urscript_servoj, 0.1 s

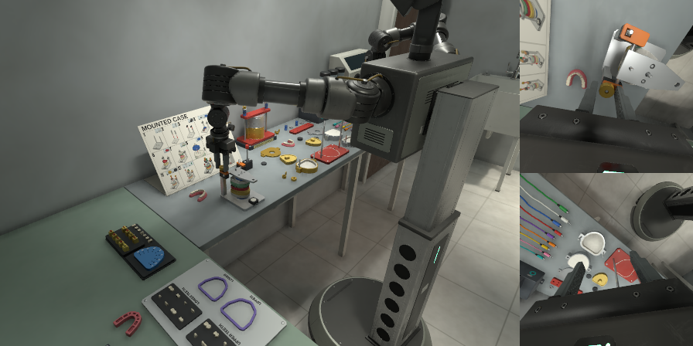R joints 123 53 -123 123 -74 12 98, 435 -368 251, 0 0 -100, -85 53 0, 81. L joints 104 54 -124 96 -67 6 -126, 502 447 141, 0 0 -100, -98 -22 0, 31. Torso joints 834. Base. Camera -458 1040 755, 67 -55 -50, -63 -78 0
servoj([2.1416, 0.9281, -2.1508, 2.1466, -1.2996, 0.2176, 1.7136]) # right
rq_move(67) # right
servoj([1.8199, 0.9451, -2.1563, 1.6839, -1.1750, 0.1039, -2.2027]) # left
rq_move(183) # left
set_torso([0.834])
set_base([0.000, 0.000, 0.0000])

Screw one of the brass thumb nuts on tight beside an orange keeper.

servoj([2.1385, 0.9281, -2.1518, 2.1458, -1.2977, 0.2147, 1.7130]) # right
servoj([1.7817, 0.9562, -2.0941, 1.6758, -1.2093, 0.0862, -1.6662]) # left
set_torso([0.835])
set_base([0.000, 0.000, 0.0002])
